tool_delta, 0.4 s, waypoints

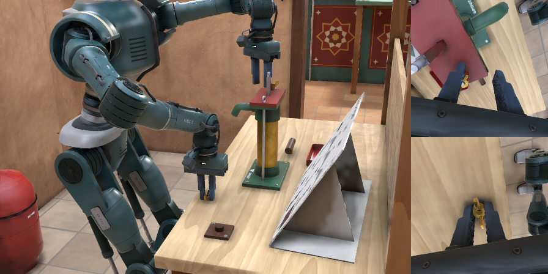R -15 669 1261, 1 100 1, -95 1 30, 16. L 151 407 1458, 1 100 0, -55 1 84, 41. Base. Camera 681, -1 37 93, 100 3 0

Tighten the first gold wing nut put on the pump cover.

R500500500500500500492 L464518500499500498499 B500500500
